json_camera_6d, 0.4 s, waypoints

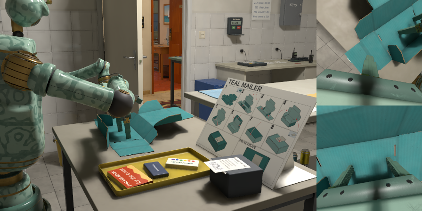R -150 118 1422, 9 95 29, 43 22 -87, 96. L -236 8 1627, 25 96 -8, -44 4 -90, 0. Base. Camera 478, 0 -97 -25
{"right": {"position": [-0.150, 0.118, 1.422], "rotation": [0.896, -0.207, 0.394, 0.435, 0.220, -0.873], "gripper": 0.096}, "left": {"position": [-0.236, 0.008, 1.627], "rotation": [0.861, -0.263, -0.436, -0.441, 0.044, -0.896], "gripper": 0.000}, "base": [0.000, 0.000, 0.000]}

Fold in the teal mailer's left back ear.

{"right": {"position": [-0.151, 0.125, 1.424], "rotation": [0.895, -0.205, 0.396, 0.436, 0.220, -0.873], "gripper": 0.096}, "left": {"position": [-0.163, -0.007, 1.649], "rotation": [0.927, -0.359, 0.108, 0.091, -0.064, -0.994], "gripper": 0.000}, "base": [0.000, 0.000, 0.000]}
